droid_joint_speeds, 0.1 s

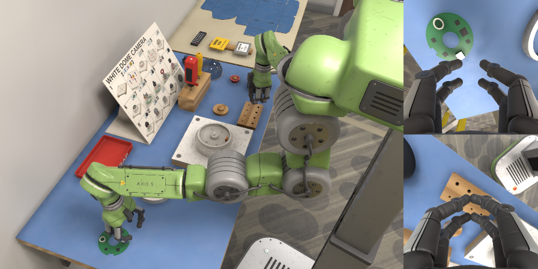R joints 20 -31 62 73 132 132 -29, 397 -313 91, 0 1 -100, -77 64 1, 0, tips 18 -7 146, 18 6 146, -18 6 146, -18 -7 146. L joints 31 -12 76 24 43 -118 100, 432 389 70, -10 -12 -99, 3 -99 12, 27, tips 19 22 146, 18 -22 147, -18 -22 146, -18 22 147. Torso joints 836. Base. Camera -39 723 1042, 38 -57 -72, -82 -57 2

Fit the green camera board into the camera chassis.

[0.00, 0.00, 0.00, 0.00, 0.00, 0.00, 0.00, 1.00, 0.000, 0.000, 0.000, 0.000, 0.000, 0.000, 0.000, 0.000, 0.000, 0.000, 0.000, 0.000, -0.02, -0.31, 0.22, 0.08, -0.26, 0.31, 0.90, 0.78, 0.000, 0.000, 0.000, 0.000, 0.000, 0.000, 0.000, 0.000, 0.000, 0.000, 0.000, 0.000, 0.000, 0.000, 0.000, 0.00]
